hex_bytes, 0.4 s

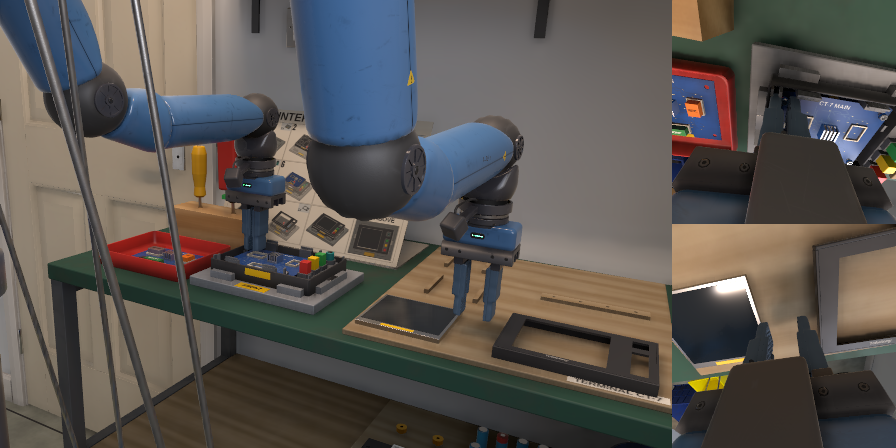R 204 308 775, 0 100 0, 89 0 -46, 30. L -131 305 1033, 0 100 0, 89 0 -46, 8. Base. Camera 357, 1 25 97, 100 -4 0

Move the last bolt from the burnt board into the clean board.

800800800800800800AE48028067F4800800800C22800800800
